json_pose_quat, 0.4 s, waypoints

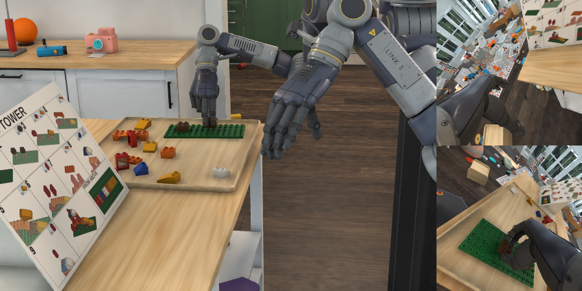R 360 -367 45, 0 0 -100, 33 94 -1, 25, tips 14 26 124, 23 66 125, 3 65 125, -10 42 56, -22 42 51. L 369 344 232, 0 0 -100, -91 -42 -1, 96, tips 15 12 123, 21 -106 124, 4 -106 125, -13 -107 122, -28 -104 102. Base. Camera 714 1312 617, -20 -91 -36, -97 23 -4
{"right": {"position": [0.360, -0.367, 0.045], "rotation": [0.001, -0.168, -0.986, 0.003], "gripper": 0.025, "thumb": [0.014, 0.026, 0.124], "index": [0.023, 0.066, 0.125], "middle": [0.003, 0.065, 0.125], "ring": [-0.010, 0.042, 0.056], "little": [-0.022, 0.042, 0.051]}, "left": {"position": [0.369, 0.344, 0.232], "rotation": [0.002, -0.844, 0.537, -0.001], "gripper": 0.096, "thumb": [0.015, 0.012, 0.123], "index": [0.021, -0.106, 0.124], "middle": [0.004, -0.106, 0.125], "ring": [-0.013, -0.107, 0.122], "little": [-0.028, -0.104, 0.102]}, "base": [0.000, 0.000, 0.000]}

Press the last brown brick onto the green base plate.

{"right": {"position": [0.363, -0.365, 0.037], "rotation": [0.000, -0.144, -0.990, -0.002], "gripper": 0.010, "thumb": [0.017, 0.067, 0.105], "index": [0.021, 0.046, 0.118], "middle": [0.005, 0.044, 0.115], "little": [-0.021, 0.041, 0.051]}}
